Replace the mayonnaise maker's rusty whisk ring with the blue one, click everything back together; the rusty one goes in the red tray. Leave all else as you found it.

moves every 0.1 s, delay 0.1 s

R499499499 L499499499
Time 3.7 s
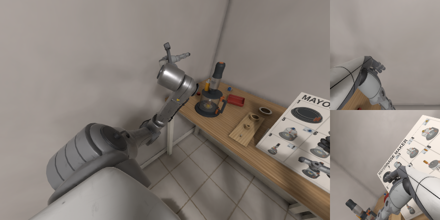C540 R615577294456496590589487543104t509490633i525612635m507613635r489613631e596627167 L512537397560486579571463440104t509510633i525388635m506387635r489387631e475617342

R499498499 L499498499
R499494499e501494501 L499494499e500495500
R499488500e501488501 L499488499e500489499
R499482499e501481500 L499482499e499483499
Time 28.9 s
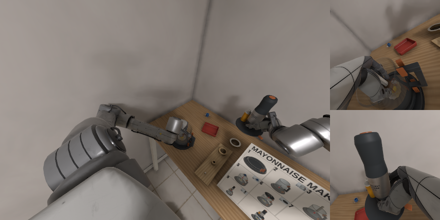C540 R607603346474569568593498538038t514523634i526575635m507577636r489547560e631572222 L528657374503600506451507413022t515469634i525431636m507430635r489456572e425595351

Rt500537487 Lt500501500i500501499m500505500
Rt500537487 Lt500497499i500503499m500501499
Rt500537487 Lt501489497i499506499m500504498r500500497
Rt500537487 L500499498t502481495i499508498m500506497
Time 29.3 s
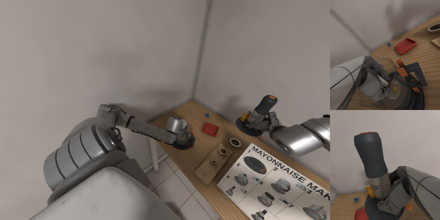C540 R607603346474569568593498538038t514523634i526575635m507577636r489547560e631572222 L528657374503600506451507413020t515469634i526434635m507433635r489456572e425595351

Rt500537487 Lt501486496i499506498m500505498r500500497
Rt500537487 Lt501487497i499507498m500506498r500500497
Rt500537487 L500497498t501488497r500500497
Rt500537487 L500489498t501488497r500500497
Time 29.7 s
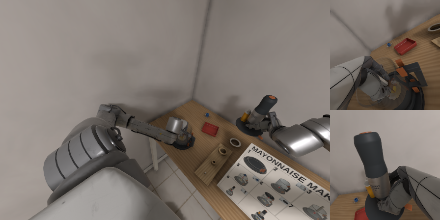C540 R607603346474569568593498538038t514523634i526575635m507577636r489547560e631572222 L528657374503600506451507413017t516467634i526435635m507432635r489456568e426595351

Rt500537487 L500480499t501488497r500499497
Rt500537487 L499473499t501487497r500499497e502485509
Rt500537487 L499469498t501487496r500499497e502482510
Rt500537487 L500468498t501487496r500499497
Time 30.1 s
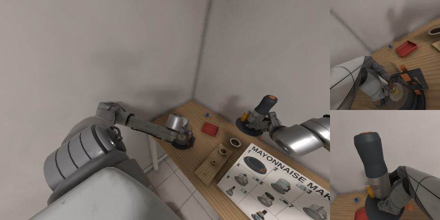C540 R607603346474569568593498538038t514523634i526575635m507577636r489547560e631572222 L528651374503600506451507413017t516467634i526435635m507432635r489455564e425591353

Rt500537487 L500468499t501487496
Rt500537487 L500469499t501488496r500499498
Rt500537487 L500470499t501488497r500499499
Rt500537487 L500474498t501488497
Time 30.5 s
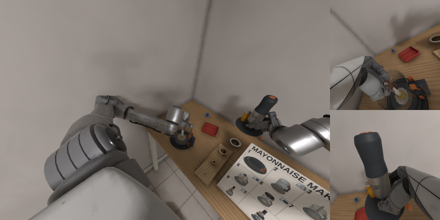C540 R607603346474569568593498538038t514523634i526575635m507577636r489547560e631572222 L528636374504600506451507413017t516467634i526435636m507432635r489454561e425582357

Rt500537487 L500478498t501487497
Rt500537487 L500488498t501487496
Rt500537487 Lt501487496
Rt500537487 L499498499t501487496
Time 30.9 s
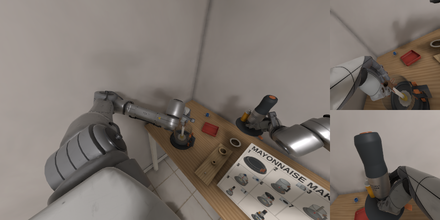C540 R607603346474569568593498538038t514523634i526575635m507577636r489547560e631572222 L528629374503600506451507413017t516467634i526435636m507432635r489454560e425579358

Rt500537487 Lt501488496
Rt500537487 Lt501488496
Rt500537487 Lt501487496
Rt500537487 L502498498t501487497
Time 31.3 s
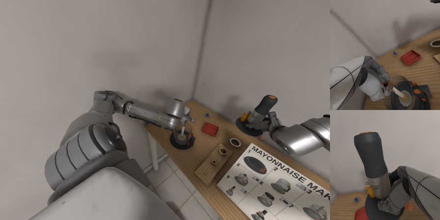C540 R607603346474569568593498538038t514523634i526575635m507577636r489547560e631572222 L528629374503600506451507413017t516467634i526435636m507432635r489454560e425579358

Rt500537487 L511497496504503498500t501487497
Rt500537487 L521497495508507496500t501487497e513510502
Rt500537487 L533498496510510494500t501486496m499507497
Rt500537487 L541500499510512493500t501485496
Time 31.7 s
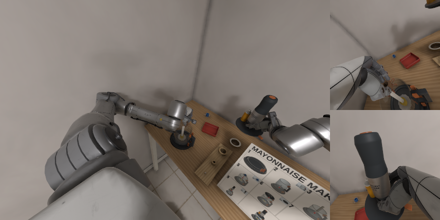C540 R607603346474569568593498538038t514523634i526575635m507577636r489547560e631572222 L533629373506599511447513416017t516467634i526435636m507432635r489454560e427581358

Rt500537487 L542510505509510493500t501483494i498508497m499508496
Rt500537487 L539520512507507494500t502482494i498509497m500509496
Rt501537487 L537527517504504496500t501482494
Rt501537487 L535528520501503498500t501482494e531519498
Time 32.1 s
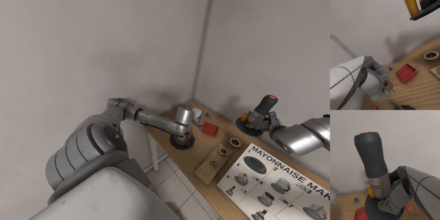C540 R607603346474569568593498538038t514523634i526575635m507577636r489547560e631572222 L553634378518596522438528427016t516466634i526435635m506433635r489454560e440594357

Rt501537487 L535529521498502501500t501482494e536512501
Rt501537487 L534528521496502503500t501482494e540507502
Rt501537487 L532526519493502505500t501482494e542501504
Rt501537487 L528522518491501507500t501482494
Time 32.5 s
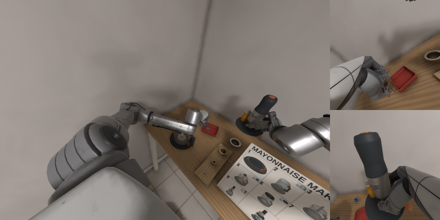C541 R607603346474569568593498538038t514523634i526575635m507577636r489547560e631572222 L567648387515597518434523428016t516466634i526435635m507433635r489454560e456596358

Rt501537487i497482495 L523516514491501508500t501482494
Rt501537487 L517511510493501507500t501482494
Rt501537487 L508505505496500504500t501482494
Rt501537487 Lt501482494
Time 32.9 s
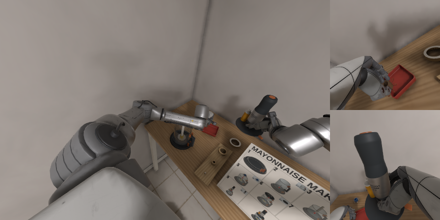C541 R607603346474569568593498538038t514523634i526575635m507577636r489547560e631572222 L575654392505600507432508427016t516466634i526435635m507433635r489454560e467594359

Rt501537487 Lt501482494
Rt501537487 Lt501482494
Rt501537487 Lt501482494
Rt501537487 Lt501482494
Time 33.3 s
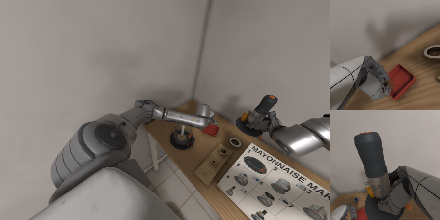C540 R607603346474569568593498538038t514523634i526575635m507577636r489547560e631572222 L576655392504600505432507427016t516466634i526435635m507433635r489454560e468594360

Rt501537487 L502499499t501482494
Rt501537487 L510503501t501482494
Rt501537487 L520507503t501482494
Rt501537487 L526511504t501482494
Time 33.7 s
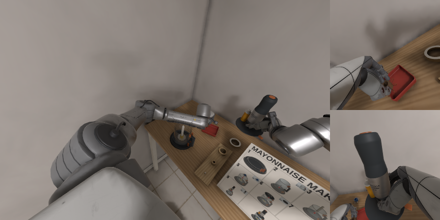C541 R607603346474569568593498538038t514523634i526575635m507577636r489547560e631572222 L579656393504600505432507427016t516466634i526435635m507433635r489454560e473595358

Rt501537487 L527513504500501499500t501482494
Rt501537487 L517518502t500482494
Rt501537487 L506521500t500482494
Rt501537487 L500518499t500482494
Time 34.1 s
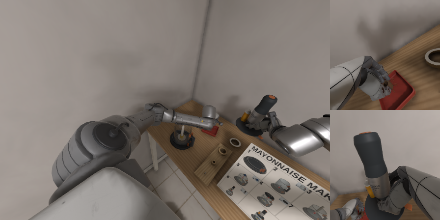C541 R607603346474569568593498538038t514523634i526575635m507577636r489547560e630572222 L587662395504600504431506428016t516466634i526435635m507433635r489454560e481597356

Rt501537487 L499512499t500482494e508504495
Rt501537487 L499506498t500482494
Rt501537487 Lt500482494
Rt501537487 Lt500482494m500509497
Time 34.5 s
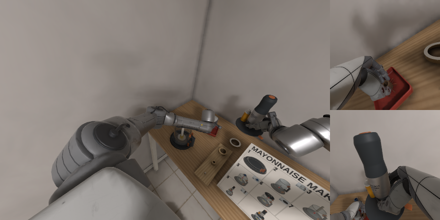C541 R607603346474569568593498538038t514523634i526575635m507577636r489547560e631572222 L588669395505600505431507428016t516466634i526435635m507433635r489454560e483600354

Rt501537487 Lt500482494
Rt501537487 Lt500482494
Rt501537487 Lt500482494
Rt501537487m499480492 Lt500482494
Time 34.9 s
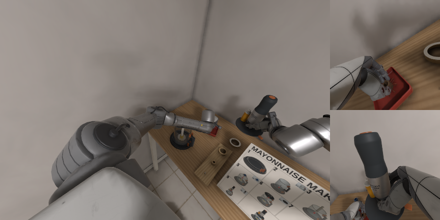C541 R607603346474569568593498538038t514523634i526575635m507577636r489547560e631572222 L588669395505600505431507428016t516466634i526435635m507433635r489454560e483600354

Rt501537487 Lt500482494
Rt501537487 Lt500482494
Rt501537487 L498498499t500482494
Rt501537487 Lt500482494
Rt501537487 Lt500482494
Rt501537487 L500499498t500491497i499504498m500505498
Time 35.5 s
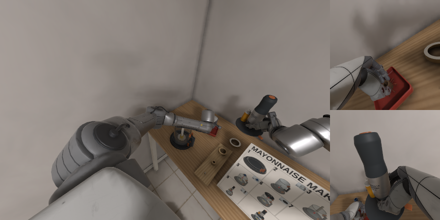C541 R607603346474569568593498538038t514523634i526575635m507577636r489547560e631572222 L588669395505600505431507428016t516466634i526435635m507433635r489454560e482600354

Rt501537487 Lt500499500i500501500m500501500
Rt501537487 Lt500501500i500499500m500499500
Rt501537487
Rt501537487 Lt500500499i500499500m500499500
